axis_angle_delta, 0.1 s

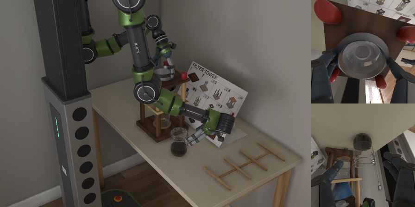R 350 -282 127, -33 63 -71, -89 -46 0, 95, tips 0 -57 145, 12 56 147, -12 56 147. L 374 1 325, -4 -2 -100, 13 -99 1, 110, tips 0 63 146, 12 -64 147, -12 -64 147. Base. Camera -596 -1386 1170, 48 71 -52, 83 -56 0

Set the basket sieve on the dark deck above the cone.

right position: 0.0 0.0 0.0; gripper: 9.6; thumb: 0.0 -0.1 0.0; index: 0.0 0.0 0.0; middle: 0.0 0.0 0.0
left position: -0.1 0.0 -1.1; rotation: 0.01 -0.99 0.10 0.1; gripper: 9.6; thumb: 0.0 -0.1 0.0; index: 0.0 0.1 0.0; middle: 0.0 0.1 0.1
base: 0.0 0.0 0.0
